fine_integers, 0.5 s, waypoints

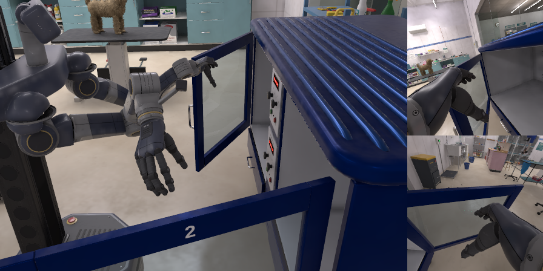R 484 -409 892, 46 -19 -87, -26 -96 7, 94, tips 15 -9 124, 21 99 126, 4 102 125, -12 102 122, -27 98 105. L 594 437 854, 52 43 -73, -5 -84 -54, 96, tips 15 9 124, 21 -102 125, 4 -103 125, -13 -102 122, -28 -101 104. Camera 558 -1093 1353, -1 89 -46, 100 0 -2
48359,-40924,89201,28879,-3619,7491,9448,1493,-885,12404,2097,9895,12631,394,10230,12540,-1249,10232,12162,-2713,9816,10547,59429,43731,85424,-25051,2700,-6868,9572,1471,860,12408,2131,-10150,12522,373,-10272,12534,-1253,-10246,12185,-2796,-10128,10400

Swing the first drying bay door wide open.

48379,-40951,89171,28879,-3617,7486,9439,1496,-889,12407,2133,10302,12500,397,10196,12528,-1247,10257,12169,-2815,10126,10434,57789,51209,85679,-25338,28,-5822,9579,1474,868,12438,2129,-10169,12517,376,-10256,12535,-1254,-10173,12156,-2759,-10080,10467
